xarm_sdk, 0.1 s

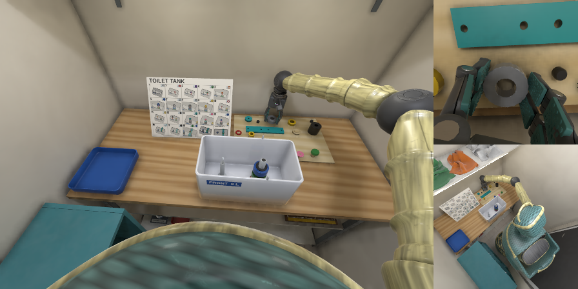R 955 -82 40, 1 -1 -100, 15 99 0, 53. Base. Camera 127 20 704, 63 17 -75, 26 -97 0
arm.set_servo_cartesian([954.5, -82.2, 40.1, -179.8, 0.6, 171.3])
arm.set_gripper_position(400)
base.move(0.0, 0.0, 0.0)

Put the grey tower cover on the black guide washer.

arm.set_servo_cartesian([951.2, -81.6, 76.0, -179.6, 0.1, 169.1])
arm.set_gripper_position(325)
base.move(0.1, 0.0, 0.0)
